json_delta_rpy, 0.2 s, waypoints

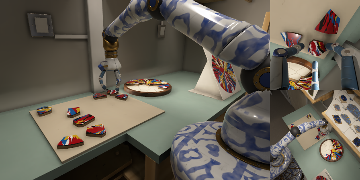R 666 -33 49, -1 -2 -100, 99 -14 0, 68, tips 0 -42 147, 36 21 146, -36 21 146. Base. Camera 29 421 294, 68 -66 -32, -69 -72 1

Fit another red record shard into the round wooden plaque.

{"arm": {"position": {"x": 0.5, "y": 4.4, "z": -6.4}, "rotation": {"roll": 1.1, "pitch": -0.1, "yaw": 2.6}, "thumb": {"thumb_x": 0.0, "thumb_y": 0.1, "thumb_z": -0.8}, "index": {"index_x": 0.5, "index_y": 0.8, "index_z": 0.0}}, "base": {"forward": 0.0, "left": 0.1, "turn_left": 0.0}}
